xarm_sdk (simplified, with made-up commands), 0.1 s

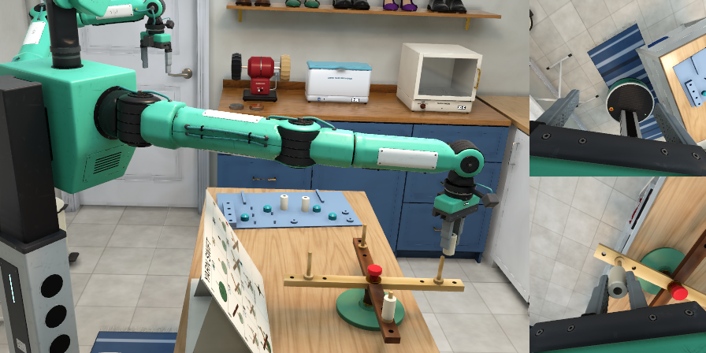R 393 -932 207, 0 -1 -100, -96 28 0, 25. L 568 251 431, 0 0 -100, 0 -100 0, 110. Base. Camera -814 -1265 818, 75 55 -37, 60 -80 4
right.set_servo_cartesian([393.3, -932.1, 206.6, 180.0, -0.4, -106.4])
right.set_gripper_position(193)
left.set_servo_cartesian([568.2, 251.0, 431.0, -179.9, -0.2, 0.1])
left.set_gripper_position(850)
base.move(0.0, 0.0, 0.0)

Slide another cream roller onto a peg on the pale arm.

right.set_servo_cartesian([394.0, -929.6, 205.2, 180.0, -0.4, -106.3])
right.set_gripper_position(0)
